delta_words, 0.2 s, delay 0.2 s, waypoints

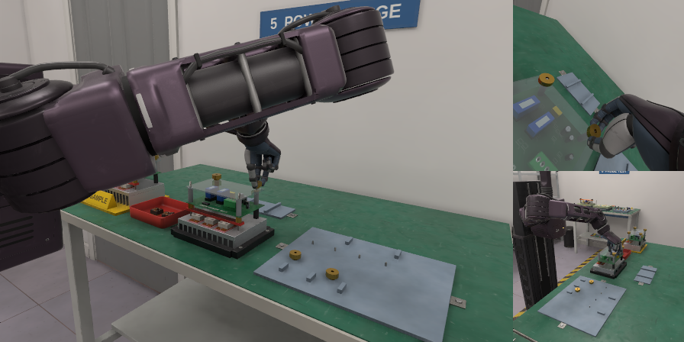R 6 199 703, 0 100 -1, 44 1 90, 13, tips 11 26 104, 21 52 105, 5 52 105, -8 33 49, -18 33 44. Base. Camera 324, 1 24 97, 100 -2 0

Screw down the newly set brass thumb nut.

R away 1 cw 31 close 13t504516494i498489496m499492497r500500500l500501500 B500500500
